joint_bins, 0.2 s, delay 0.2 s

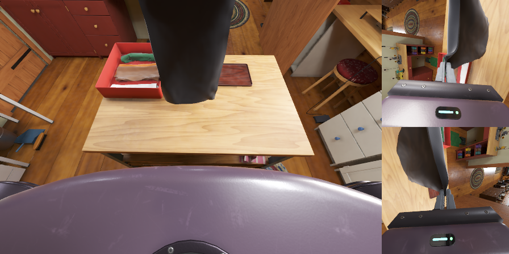R joints 155 31 -112 100 -72 22 69, 517 -106 513, 64 11 -76, 77 0 64, 4. L joints 151 36 -107 100 -73 21 66, 518 106 514, 63 -17 -76, -77 0 -64, 3. Torso joints 710. Base. Head 0 63. Camera 100 -3 604, 46 0 -89, 0 -100 0

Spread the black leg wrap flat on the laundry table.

128 127 128 128 128 128 128 9 128 128 128 128 128 128 128 8 128 128 128 128 128 128
